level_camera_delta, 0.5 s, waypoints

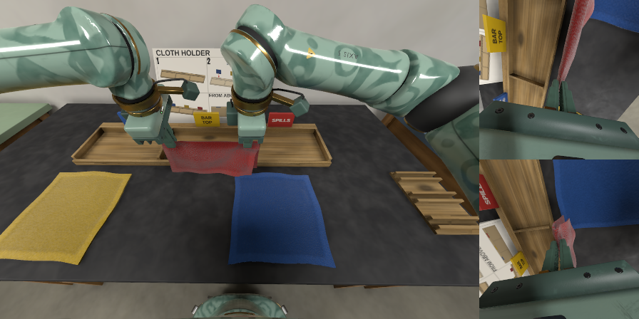R 20 268 295, -1 97 24, 1 24 -97, 5. L -169 265 291, 0 97 25, 1 25 -97, 4. Base. Head 0 49. Camera 448, 0 75 66, 100 0 0

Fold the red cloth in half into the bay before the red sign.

R610501572513501499501 L611499573514501499496 B500500500
